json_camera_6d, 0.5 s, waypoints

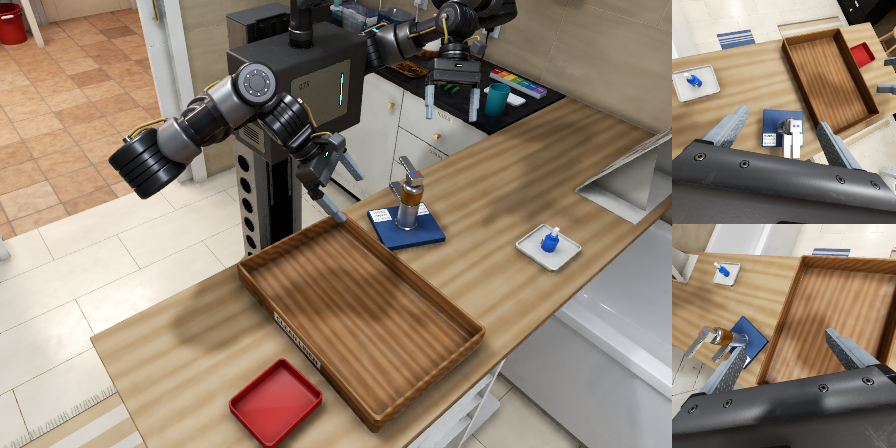R 26 -59 983, 59 65 48, -33 74 -59, 110. L 266 -252 1109, -3 100 9, -99 -2 -17, 95. Base. Camera 1728, 5 -74 -67
{"right": {"position": [0.026, -0.059, 0.983], "rotation": [0.737, -0.185, -0.650, -0.332, 0.739, -0.586], "gripper": 0.110}, "left": {"position": [0.266, -0.252, 1.109], "rotation": [0.166, 0.096, -0.981, -0.985, -0.019, -0.169], "gripper": 0.095}, "base": [0.000, 0.000, 0.000]}

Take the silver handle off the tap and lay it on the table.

{"right": {"position": [0.023, -0.070, 1.028], "rotation": [0.713, 0.160, -0.683, -0.660, 0.484, -0.575], "gripper": 0.110}, "left": {"position": [0.187, -0.162, 1.132], "rotation": [0.264, 0.376, -0.888, -0.964, 0.142, -0.227], "gripper": 0.095}, "base": [0.000, 0.000, 0.000]}
